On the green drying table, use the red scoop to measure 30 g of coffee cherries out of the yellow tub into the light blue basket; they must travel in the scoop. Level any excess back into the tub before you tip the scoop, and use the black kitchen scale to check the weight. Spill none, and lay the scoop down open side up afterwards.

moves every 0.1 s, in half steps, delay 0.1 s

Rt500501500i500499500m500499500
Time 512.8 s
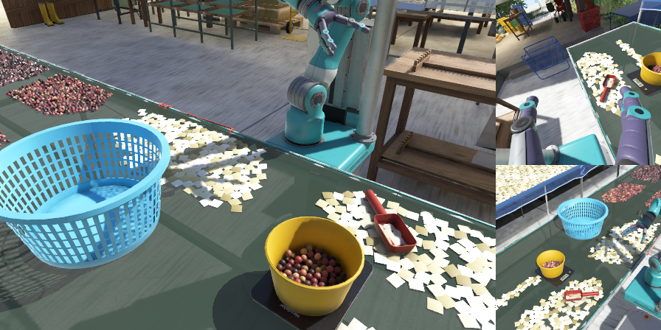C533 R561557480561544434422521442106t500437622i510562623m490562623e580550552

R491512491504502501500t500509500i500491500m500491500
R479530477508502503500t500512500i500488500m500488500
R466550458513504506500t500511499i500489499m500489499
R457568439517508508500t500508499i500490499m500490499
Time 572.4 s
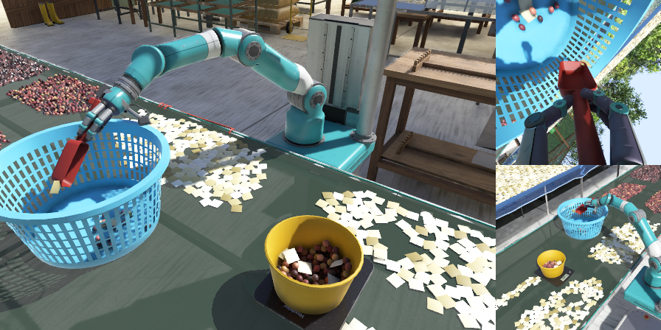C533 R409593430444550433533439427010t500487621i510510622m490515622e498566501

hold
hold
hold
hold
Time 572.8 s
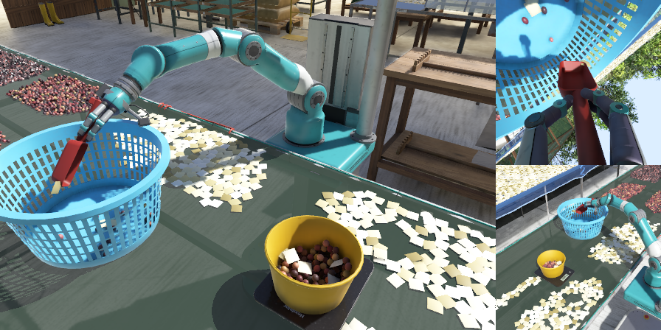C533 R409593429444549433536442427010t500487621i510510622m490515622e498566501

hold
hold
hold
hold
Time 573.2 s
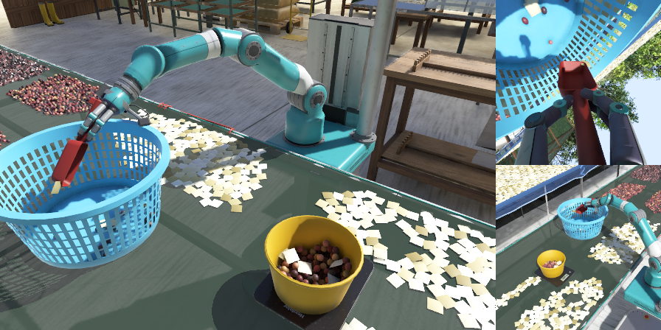C533 R409593429444549433536442427010t500487621i510510622m490515622e498566501

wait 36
R507484495489508491500
R515468490477516479500
R528452482463524465500
R537442475454528456500
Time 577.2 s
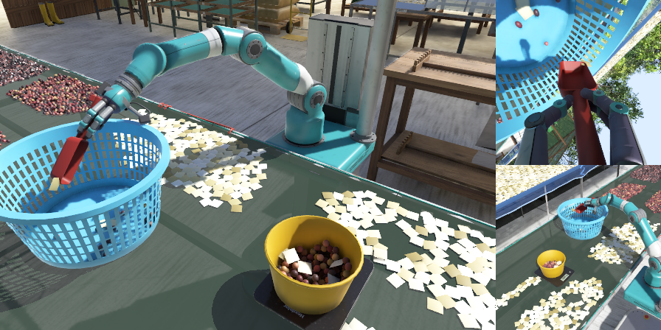C533 R411589428444547432525431432010t500487621i510510622m490515622e500564501

R548438467451528450500
R555440460453524450500
R551456461462516459500
R542472468476510469500
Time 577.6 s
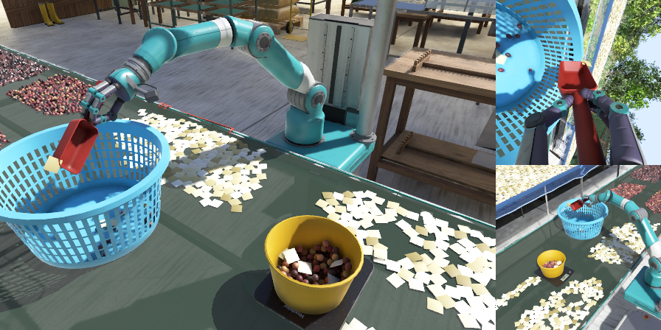C533 R422577421446543427486410458010t500487621i510510622m490515622e506560500

R526486480488504484500
R509494493495500495500
R500500500
hold
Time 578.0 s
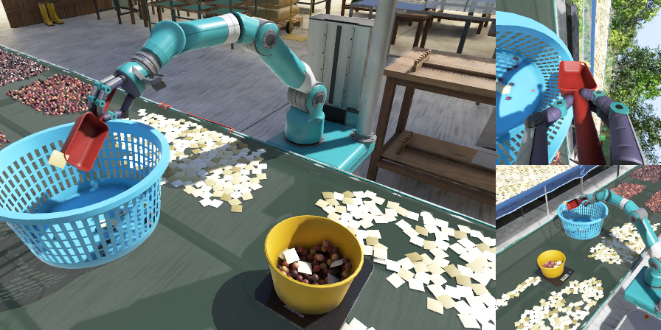C533 R426574417449542425476409466010t500487621i510510622m490515622e507559500

hold
hold
hold
Rt500526485
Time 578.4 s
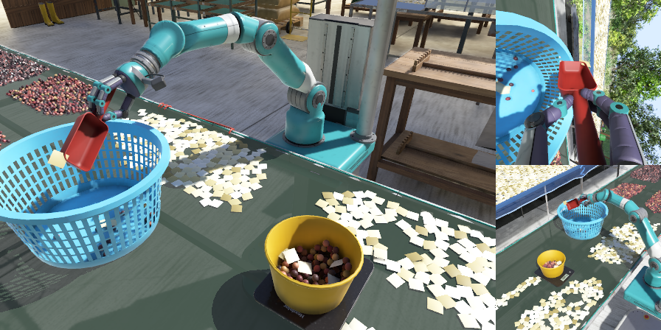C533 R426574417449542425476409466010t500487621i510510622m490515622e507559500

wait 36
R504500497
R522500481502494498500i500487495m500470482
R545500462504488497500
R573500442506480499500
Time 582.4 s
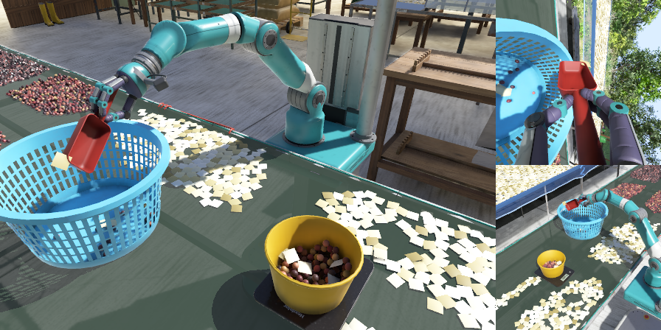C533 R430574414452543424476410463010t500487621i510510622m490515622e508559498

R596500430508476499500t500524487i500489496m500472484
R607500427510472499500t500518491i500494498m500476487
R612502430512470498500i500495498
R612506436514470502500t500521489i500492497m500474486
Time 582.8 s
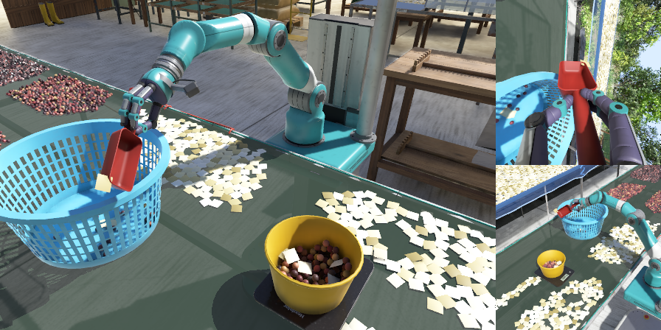C533 R452575399467549419484413454011t500487621i510510622m490515622e513559493

R615508440515470504500t500524487i500490496m500472484
R616510446515468508500t500526484i500487494m500470482
R618514450518464514500
R619520456521462517500
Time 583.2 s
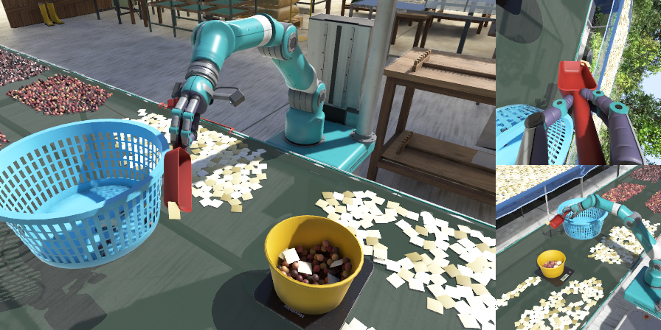C533 R476577388482557420501419442010t500487621i510509622m490515622e520559487

R622522459521462521500t500524486i500489495m500472483
R624526463522460527500t500525486m500471483
R623526469523456533500t500524487m500472484
R624530475523454537500t500518491i500494498m500476487
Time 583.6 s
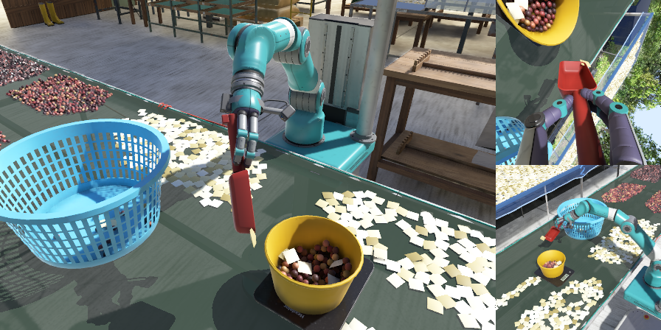C533 R502582380492567426534432435010t500487621i510510622m490515622e528561481

R621530482523454537500i500495498
R603526488521458534500
R578518493516468526500t500520490i500493497
R542510498508482515500t500518491i500495498
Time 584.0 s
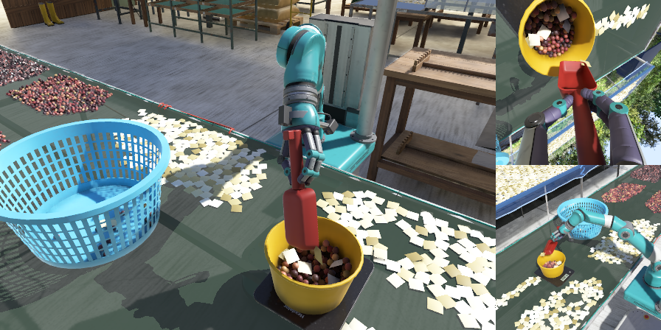C533 R523588377495576435566454441011t500487621i510510622m490515622e537564476

hold
hold
R498500500
hold
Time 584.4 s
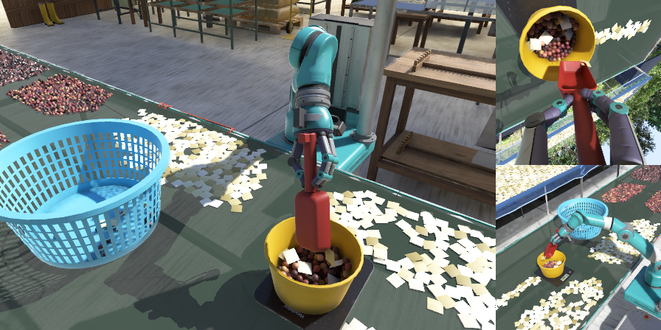C533 R525588377495577436569456442011t500487621i510510622m490515622e538564476

hold
R499508496499486508500
R503518492500470516500
R502530486499450524500
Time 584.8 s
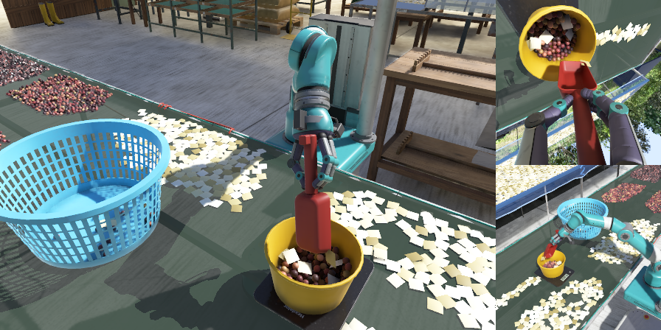C533 R526590376497576435576460449011t500487621i510510622m490515622e538565475

R502540484496436529500
R496550484494430527500
R490556487491432521500
R488560487493450511500
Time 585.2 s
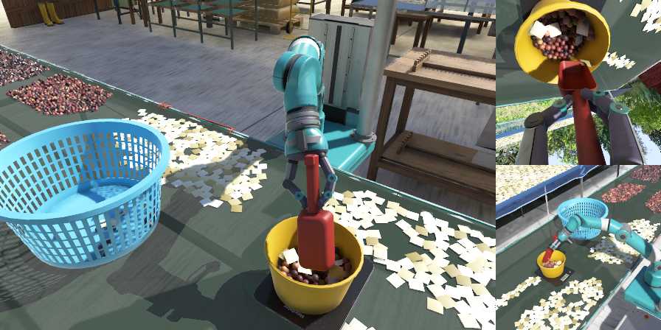C533 R525600373514575435596475492011t500487621i510510622m490515622e533569473

R491558491497470505500i500494498
R497548496500486502500
R501540504
R502530512
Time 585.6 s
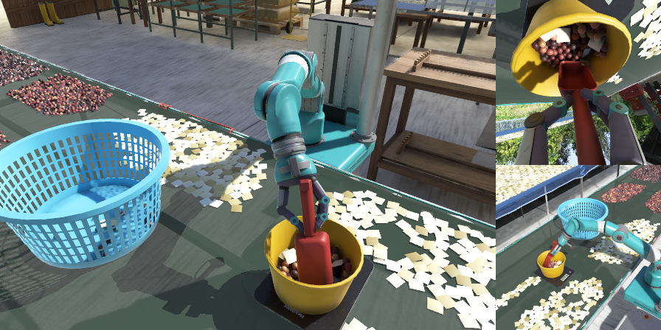C533 R525610372521574437597477506011t500487621i510510622m490515622e530572471

R502522518
R505514524502500500500
R506510529t500520490i500493497m500475487
R507506535506500499500t500522488i500491496m500473485
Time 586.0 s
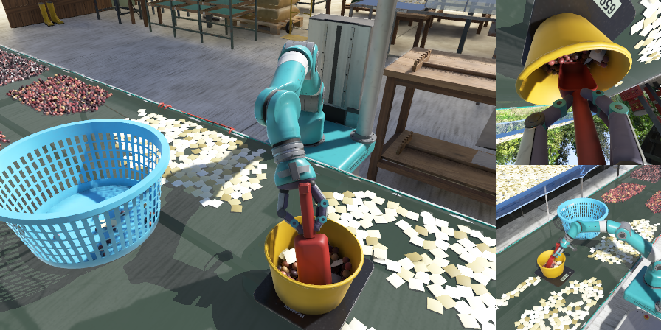C533 R525613377521574436597477506011t500487621i510509622m490515622e531566476

R507504539t500525486i500488495m500471484
R507502539508498501500t500526484i500487494m500470482
R507500537508498499500t500524487i500489495m500472484
R504500532510498499500t500525486m500471483
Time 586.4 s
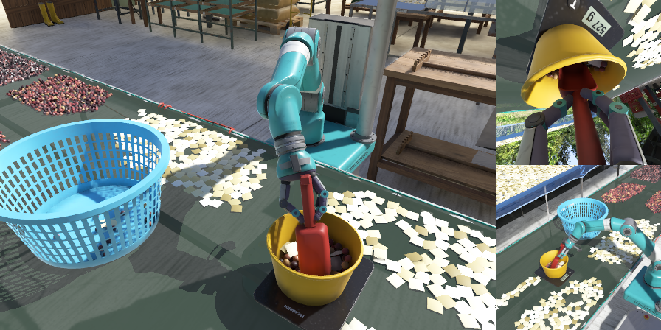C533 R527613385522576439597476505010t500487621i510509622m490515622e533560481

R504498528512498498500t500520490i500493497m500475486
R503496522516496498500t500518492i500495498m500476488
R502494518520496497500t500519491i500494498m500475487
R495494511524500495500t500522488i500491496m500473485
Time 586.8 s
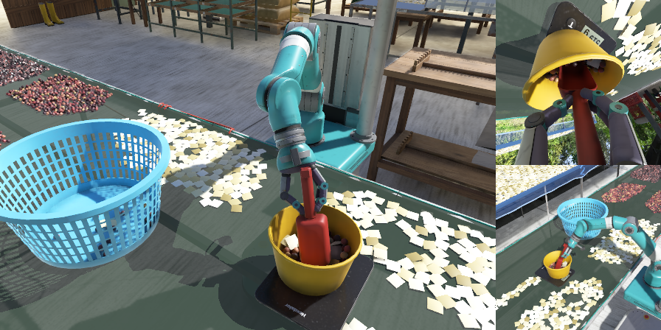C533 R527613389524581447597474505011t500487621i510509622m490515622e532559482

R489494506527506492500t500518491i500495498m500476488
R484492500531518490500
R485490496533532487500
R495490497530550482500t500521489i500492497m500474486
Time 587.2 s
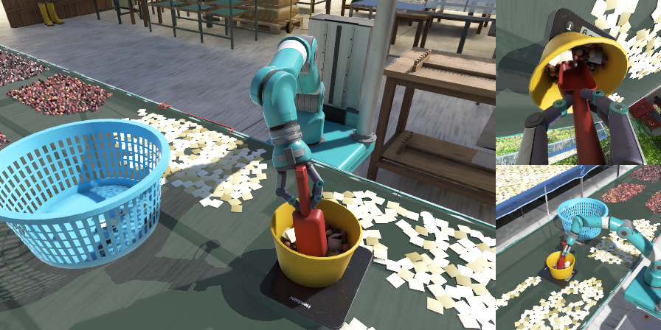C533 R525611390525589461594468488011t500487621i510509622m490515622e530568475

R508490499525564478500t500518491i500495498m500476488
R514490500521572477500
R514494498519574475500
R510496497518574469500
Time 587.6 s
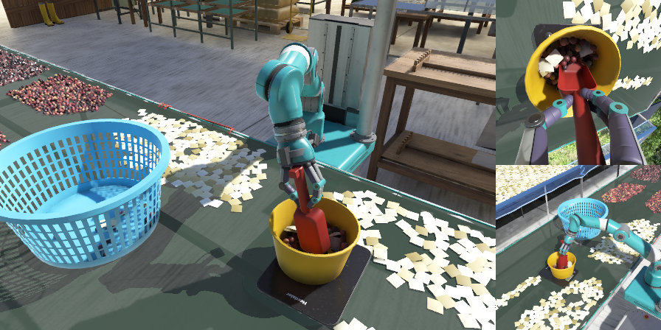C533 R526609389521591464570460441011t500487621i510509622m490515622e531570472

R503496495517570463500
R495496497516568457500
R492496497514566454500
R493498495513564450500
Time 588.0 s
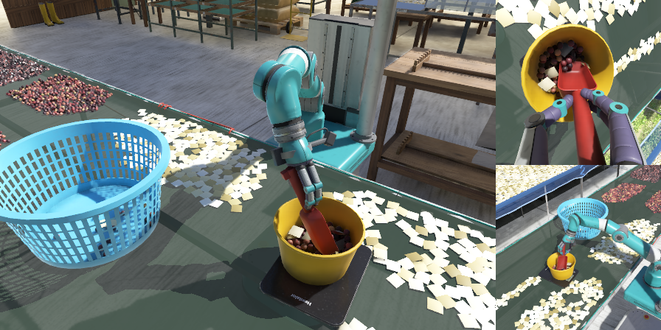C533 R526609388529588462521456413011t500487621i510509622m490515622e529572471

R495498493513560448500
R492500489515558446500t500520490i500493497m500475487
R488500489513558446500t500519491i500494498m500476488
R489502495503556447500t500521489i500492497m500474486
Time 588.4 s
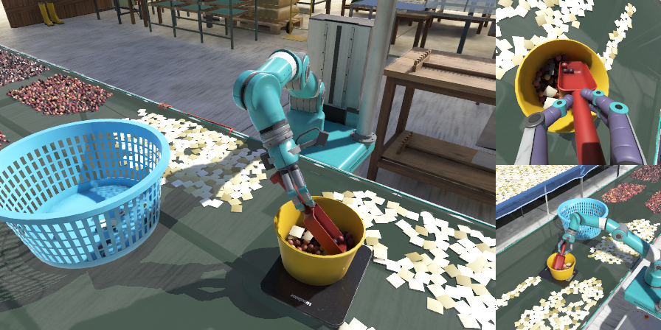C533 R525608386543578455467468411011t500487621i510509622m490515622e524573473

R495504505492554453500t500525486i500488495m500471484
R500506512487546461500t500526484i500487494m500470483
R502508512486536474500
R501508508490522485500t500522488i500491496m500473485
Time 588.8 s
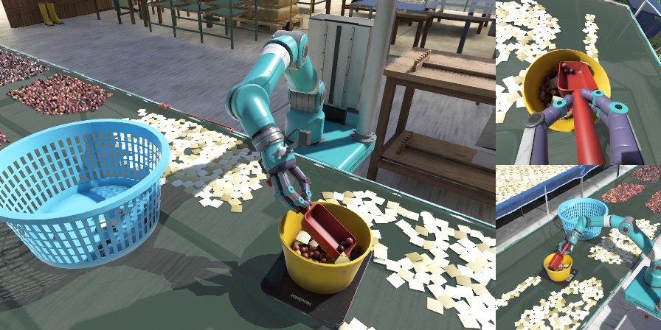C533 R525609387545561435432476430010t500487621i510509622m490515622e525561483

Rt500518492i500494498m500476488
hold
hold
R502500500
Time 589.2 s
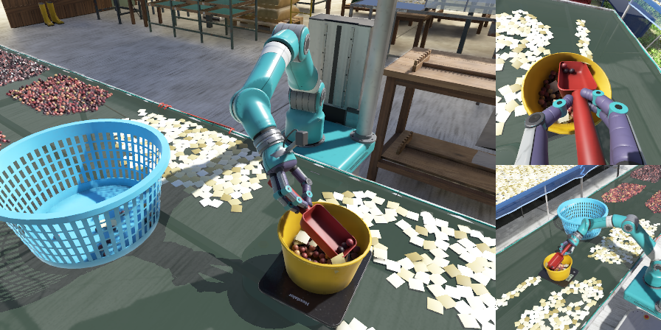C533 R525610388544559432429476433011t500487621i510509622m490515622e526559484

hold
hold
hold
hold
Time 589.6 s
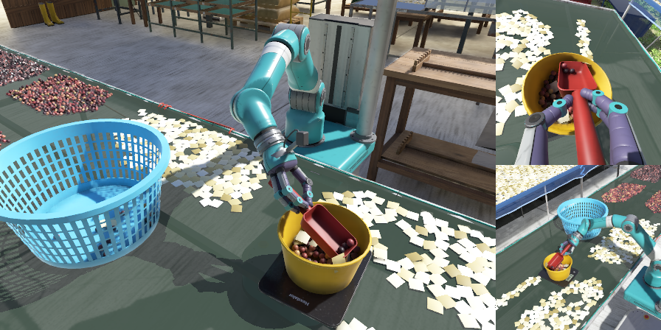C533 R525610388544559432429476433011t500487621i510509622m490515622e526559484

hold
hold
hold
hold
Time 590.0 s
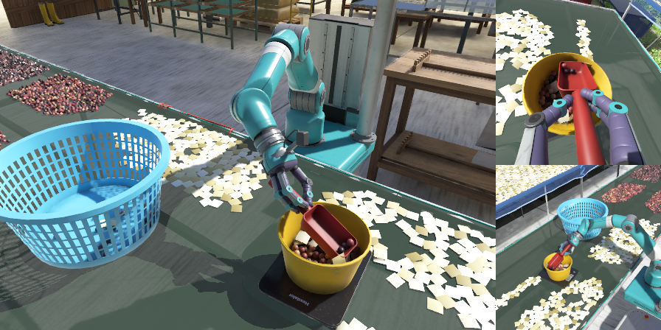C533 R525610388544559432429476433011t500487621i510509622m490515622e526559484

hold
hold
hold
hold
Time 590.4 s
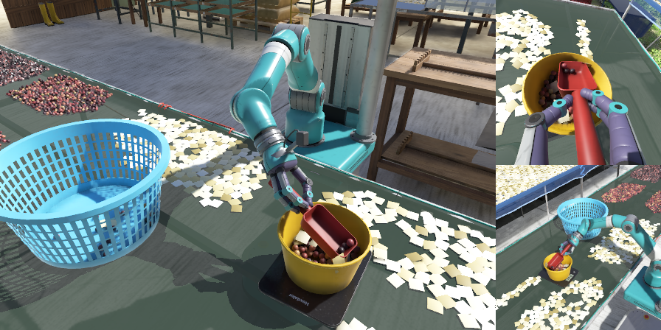C533 R525610388544559432429476433011t500487621i510509622m490515622e526559484

hold
hold
hold
hold
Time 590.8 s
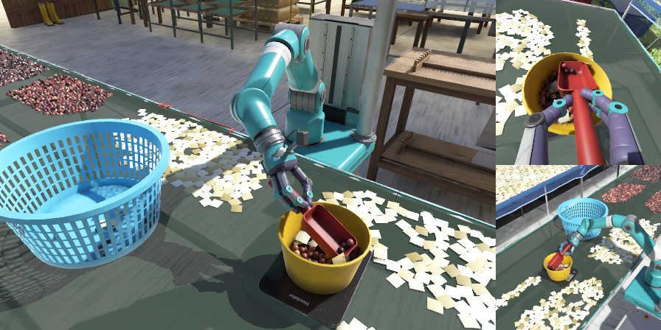C533 R525610388544559432429476433011t500487621i510509622m490515622e526559484

hold
hold
hold
hold
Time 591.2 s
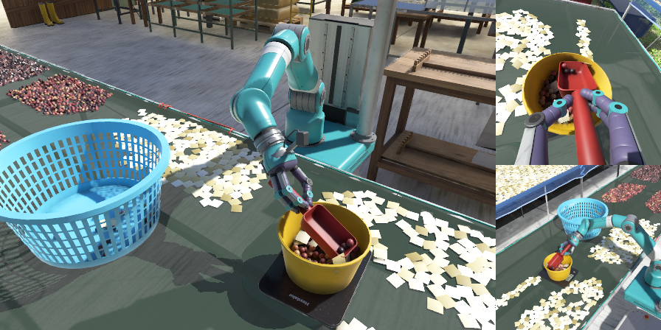C533 R525610388544559433429476433011t500487621i510509622m490515622e526559484

hold
hold
hold
hold
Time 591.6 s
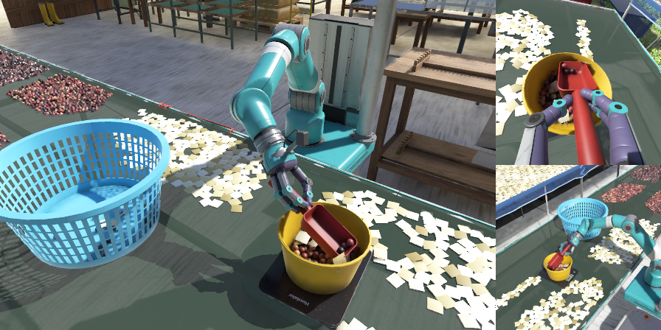C533 R525610388544559433429476433011t500487621i510509622m490515622e526559484

hold
hold
Rt500519491i500495498m500477489
hold
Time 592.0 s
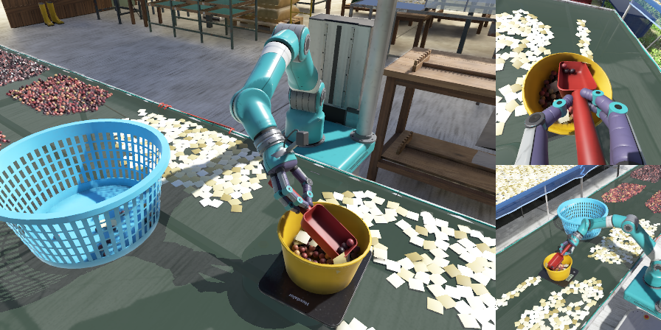C533 R525610388544559433429476433011t500487621i510509622m490515622e526559484

hold
hold
hold
hold
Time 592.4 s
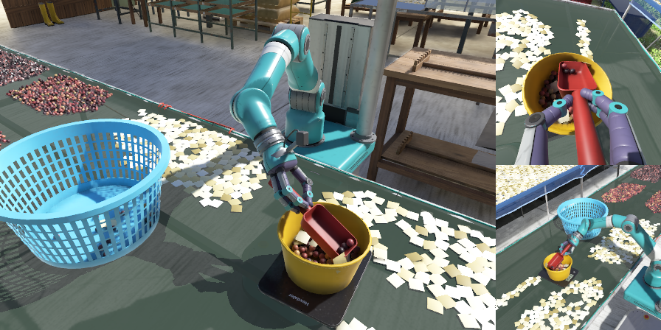C533 R525610388544559433429476433011t500487621i510509622m490515622e526559484

hold
hold
hold
hold
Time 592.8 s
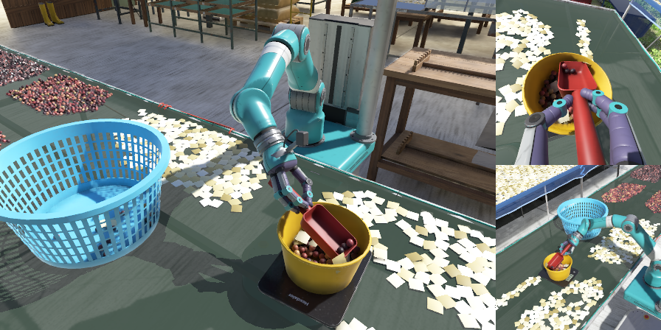C533 R525610388544559432429476433011t500487621i510509622m490515622e526559484

hold
hold
hold
hold
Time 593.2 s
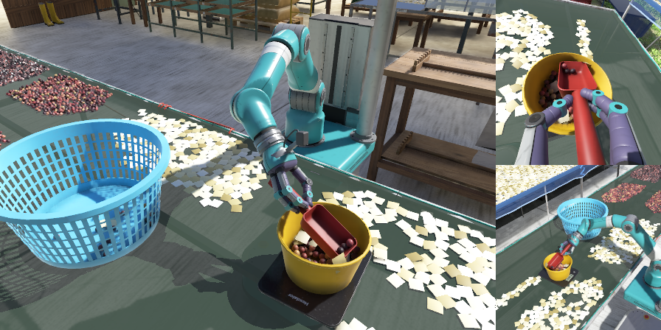C533 R525610388544559432429476433011t500487621i510509622m490515622e526559484

R494490499502492512500
R486480498505482525500
R481470494512470541500
R481464493513462553500
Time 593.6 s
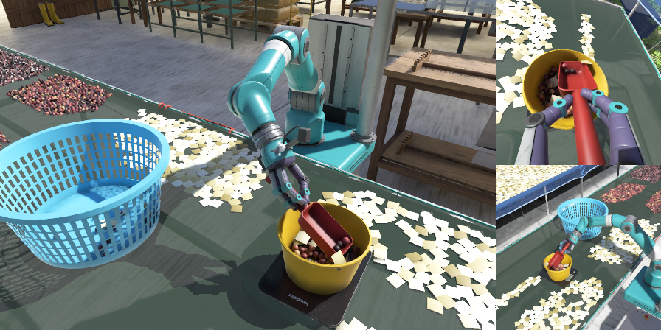C533 R522606387541569440443469424011t500487621i510509622m490516622e525562481

R487466494508460561500
R499472494502460562500t500521489i500492496m500475487
R509478495496456561500t500523486i500490495m500473485
R517484494492454562500t500526484i500487494m500471484
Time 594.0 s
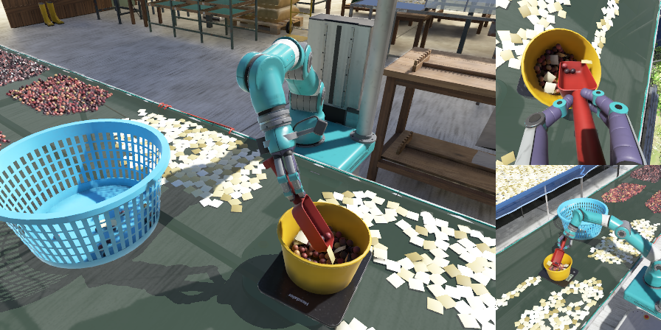C533 R521601386523585452484455412010t500487621i510509622m490515622e528569474

R521490493492454560500
R526492496496452559500t500526484m500471483
R524496497497448555500
R520500499497446549500
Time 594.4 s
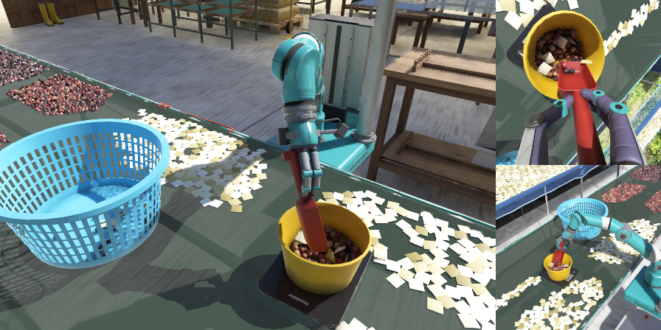C533 R526599385503588453535455418010t500488621i510510622m490516622e536566474

R514504502496440543500
R511506505495438539500
R507516505496446531500
R507526507497458523500
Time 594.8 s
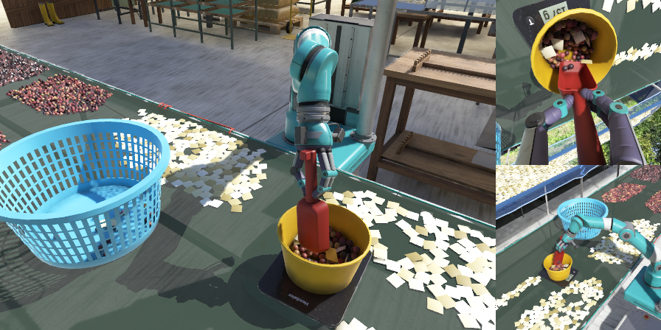C533 R528601386498587451575469442010t500488621i510510622m490516622e539561478

R505538507500476514500t500524487i500488495m500472485
R505544507501490506500t500518491i500493497m500476488
R510534513500502500500i500494497
R517522520500510500500
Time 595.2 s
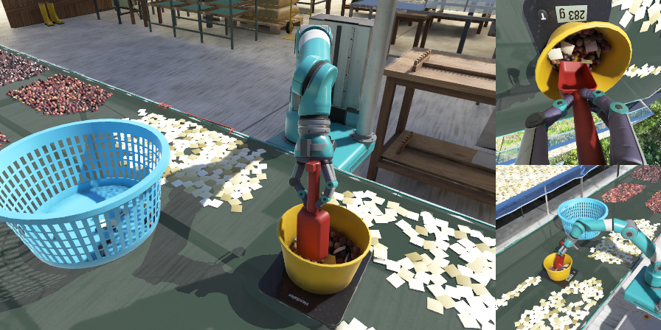C533 R529609388498587450583473451011t500488621i510510622m490516622e540558481

R528510525500526500500
R535504523502542500500
R541502519502556500500t500519490i500492497
R542500514500564500500t500522488i500490496m500473486
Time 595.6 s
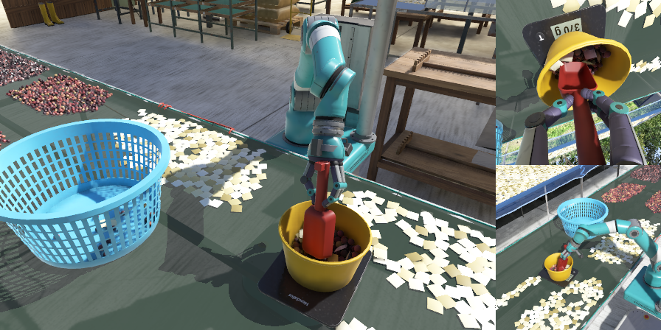C533 R536610392485587453567474430011t500488621i510510622m490516622e546555485

R541502503500568498500t500525485i500487494m500471484
R539500489498572498500t500526484i500486494m500470483
R532502482497574496500t500524486i500488495m500472485
R526502480493574493500t500519490i500493497m500475487
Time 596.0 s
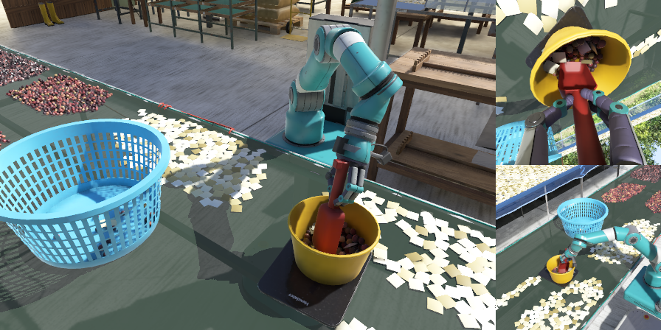C533 R543610391465587465525472407010t500488621i510509622m490516622e554563476

R514502486486572484500t500522488i500490496m500473486
R503502494479568477500t500525485i500488494m500471484
R495500497476560471500t500526484i500486494m500470483
R492498497478550469500t500524487i500488495m500472485
